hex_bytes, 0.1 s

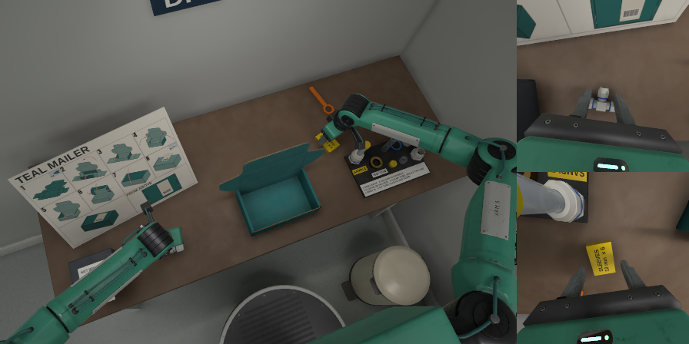R 327 1111 545, -7 99 8, -79 -1 -61, 67. L -191 1111 191, -5 98 20, 98 0 22, 43. Base. Camera 1163, 7 94 34, 100 -8 0

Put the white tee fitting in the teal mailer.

80080080080080080064F8008008008008008009D0800800800
